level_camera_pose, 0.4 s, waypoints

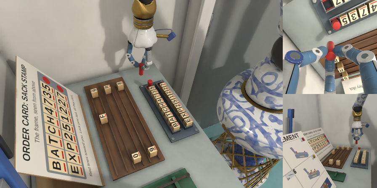R 7 445 561, -2 100 1, -54 0 -84, 13, tips 0 -13 146, 13 8 146, -13 8 146. Base. Camera 568, 1 73 68, 100 -1 0
R502611390498600501446500416013t500500500i500500500m500500500 B500500500

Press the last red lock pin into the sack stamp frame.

R520616390499600500446500416001t500513493i483491490m518490489
